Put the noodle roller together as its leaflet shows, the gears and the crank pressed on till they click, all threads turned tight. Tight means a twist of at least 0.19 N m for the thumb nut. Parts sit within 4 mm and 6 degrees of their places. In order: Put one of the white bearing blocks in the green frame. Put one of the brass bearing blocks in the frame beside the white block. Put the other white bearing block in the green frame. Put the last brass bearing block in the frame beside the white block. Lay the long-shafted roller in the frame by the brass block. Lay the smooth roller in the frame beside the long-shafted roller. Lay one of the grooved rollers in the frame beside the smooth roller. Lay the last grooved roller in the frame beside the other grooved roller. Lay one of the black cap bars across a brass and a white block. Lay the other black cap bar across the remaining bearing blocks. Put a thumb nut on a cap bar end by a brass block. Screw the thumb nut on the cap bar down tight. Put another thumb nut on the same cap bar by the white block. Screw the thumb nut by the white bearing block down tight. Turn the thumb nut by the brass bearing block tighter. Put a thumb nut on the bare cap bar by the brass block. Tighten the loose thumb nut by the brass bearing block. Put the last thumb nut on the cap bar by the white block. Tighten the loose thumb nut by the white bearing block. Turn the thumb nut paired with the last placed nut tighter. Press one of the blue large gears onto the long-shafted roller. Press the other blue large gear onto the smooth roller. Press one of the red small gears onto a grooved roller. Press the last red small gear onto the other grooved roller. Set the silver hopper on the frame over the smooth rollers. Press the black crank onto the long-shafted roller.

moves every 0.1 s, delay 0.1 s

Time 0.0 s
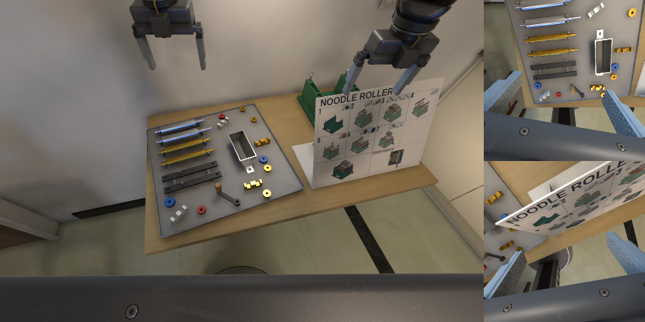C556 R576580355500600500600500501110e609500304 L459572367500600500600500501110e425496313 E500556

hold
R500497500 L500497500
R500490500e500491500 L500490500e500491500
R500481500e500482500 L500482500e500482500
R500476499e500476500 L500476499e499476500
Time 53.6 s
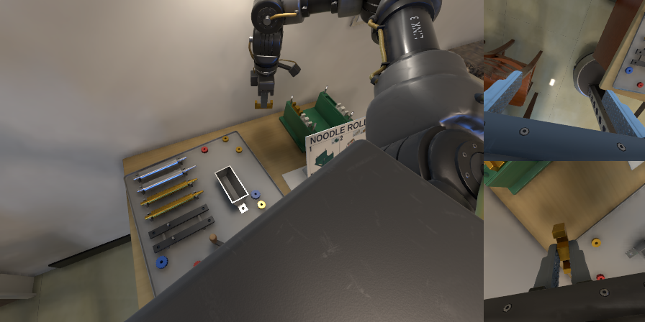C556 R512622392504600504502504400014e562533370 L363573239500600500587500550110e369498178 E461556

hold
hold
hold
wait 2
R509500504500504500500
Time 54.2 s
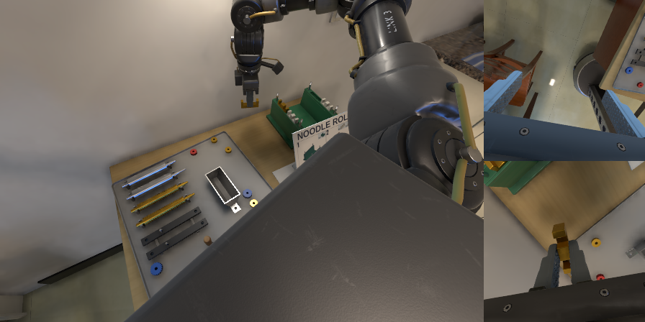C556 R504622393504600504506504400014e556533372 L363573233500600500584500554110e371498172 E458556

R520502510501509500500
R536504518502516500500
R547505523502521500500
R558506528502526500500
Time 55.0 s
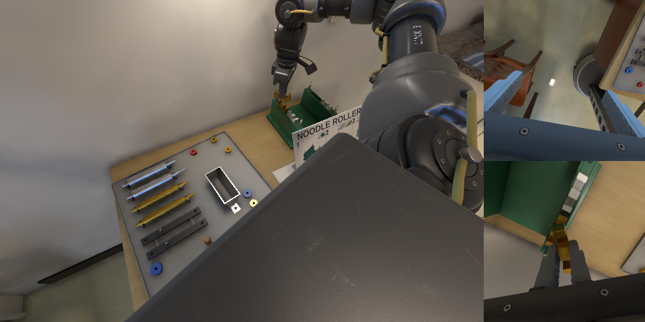C556 R538626410506600506454508412014e576539368 L363573233500600500584500554110e371498172 E458556

R562506531504529500500
R563507531504529500500
R560507530504527500500
R552509526504523500500
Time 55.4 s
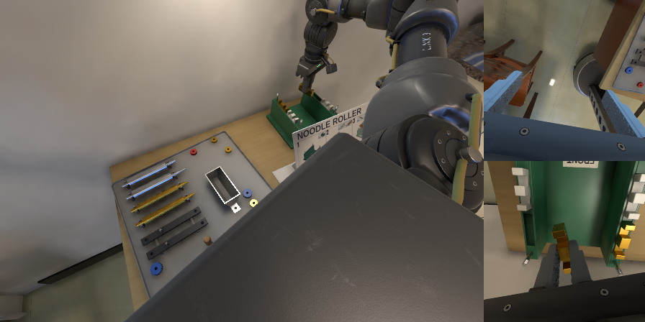C556 R564629423508599508423511437014e584542366 L363573233500600500584500554110e371498172 E458556

R539512520504518500500
R522515512503511500500
R509517506
R501512502
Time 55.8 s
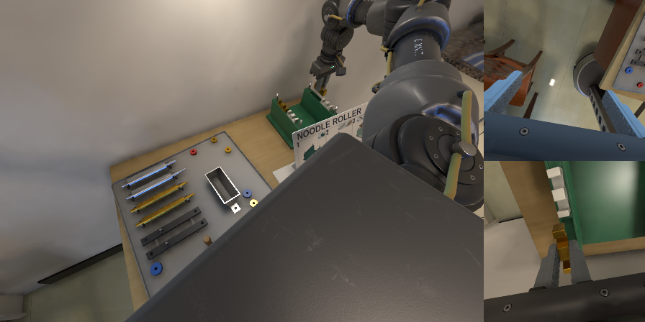C556 R578635430509599510411513456014e583546366 L363573233500600500584500554110e371498172 E458556

R499505500500500500500
R499499500
hold
hold
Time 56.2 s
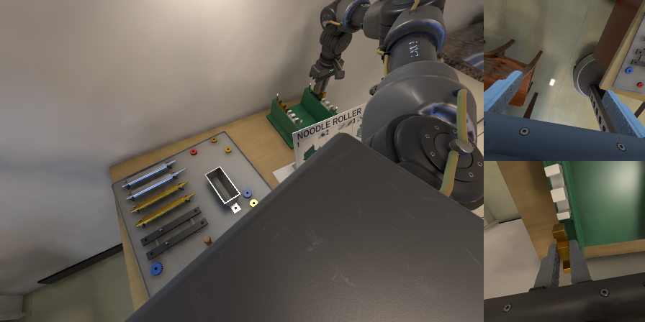C556 R578637430510599510411513457014e582548367 L363573233500600500584500554110e371498172 E458556

hold
hold
hold
R499499500
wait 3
R498499499
R496501498
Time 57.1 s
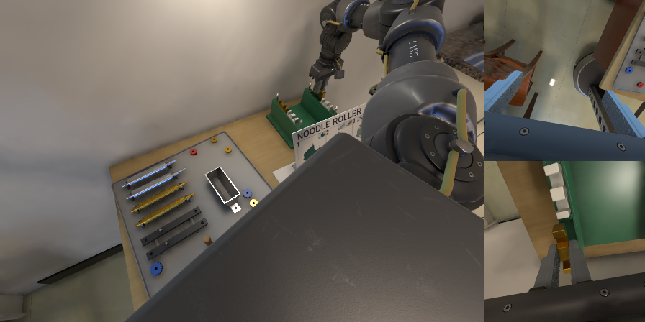C556 R578637430509599510411513457014e582548367 L363573233500600500584500554110e371498172 E458556

R495502498
R496502498
R496502499500500499500
R498503499
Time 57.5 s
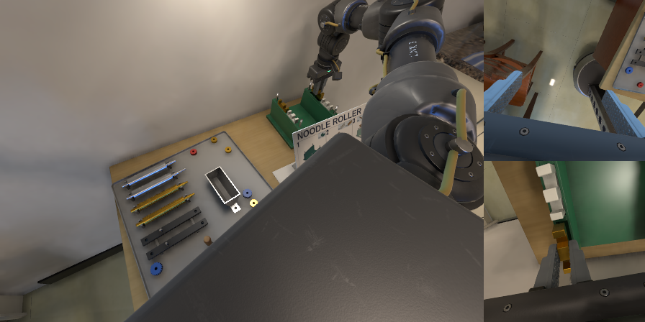C556 R576638430509599510411513457014e582548367 L363573233500600500584500554110e371498172 E458556

R499503499
R500502499
R500500499
R499499497
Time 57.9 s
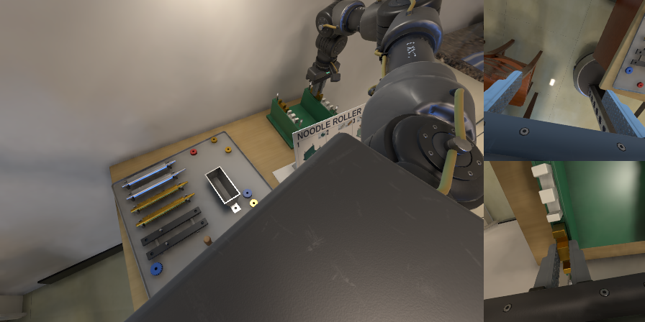C556 R575639429510599510411513457014e581549367 L363573233500600500584500554110e371498172 E458556

R499499496499500502500
R500500497496500504500
R500501497493501506500
R500502497492501507500
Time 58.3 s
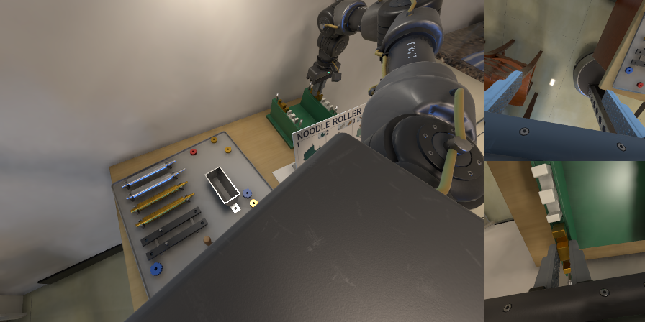C556 R575639429507600507411509456014e582549367 L363573233500600500584500554110e371498172 E458556

R500503498494500506500
R500504498
R500504499
R500504499
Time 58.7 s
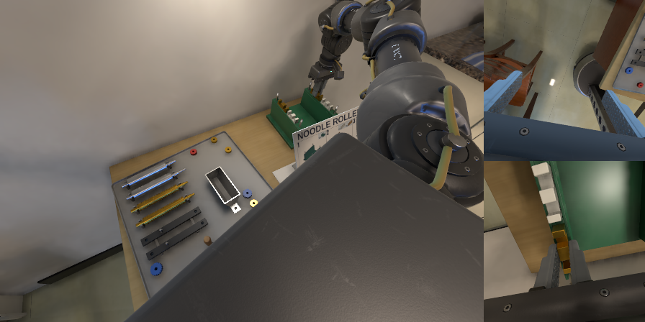C556 R576641429500600501410501456014e576551369 L363573233500600500584500554110e371498172 E458556

R500503499
R500502499
hold
hold
R500499500
